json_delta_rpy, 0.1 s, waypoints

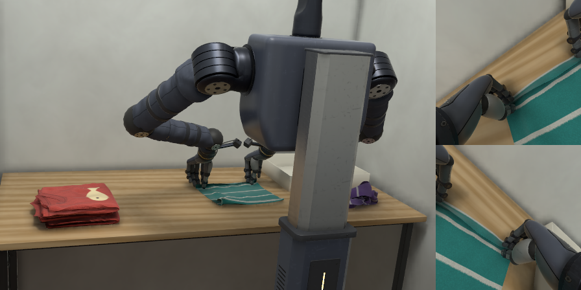R 576 -116 16, 1 4 -100, 99 15 2, 4, tips 15 35 125, 21 53 126, 4 55 126, -13 55 122, -28 57 109. L 556 76 16, 2 -3 -100, -100 -8 -2, 5, tips 15 -35 125, 21 -54 126, 4 -55 125, -12 -55 122, -28 -57 109. Base. Camera -1134 630 610, 91 -32 -24, -32 -95 7

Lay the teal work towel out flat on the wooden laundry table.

{"right": {"position": {"x": -1.9, "y": -0.2, "z": -1.5}, "grip": 0.00, "thumb": {"thumb_x": 0.0, "thumb_y": 6.9, "thumb_z": -0.5}, "index": {"index_x": -0.1, "index_y": -5.8, "index_z": -1.5}, "middle": {"middle_x": -0.1, "middle_y": -7.4, "middle_z": -0.6}, "ring": {"ring_x": 0.0, "ring_y": -7.6, "ring_z": 0.1}, "little": {"little_x": -0.1, "little_y": -6.6, "little_z": 0.0}}, "left": {"position": {"x": -2.4, "y": -0.9, "z": -1.0}, "grip": 0.00, "thumb": {"thumb_x": -0.2, "thumb_y": -7.5, "thumb_z": -0.7}, "index": {"index_x": 0.0, "index_y": 7.5, "index_z": -1.8}, "middle": {"middle_x": 0.0, "middle_y": 6.8, "middle_z": 0.1}, "ring": {"ring_x": 0.0, "ring_y": 6.5, "ring_z": 0.0}, "little": {"little_x": 0.4, "little_y": 6.3, "little_z": 0.1}}, "base": {"forward": -0.4, "left": 0.0, "turn_left": 0.0}}
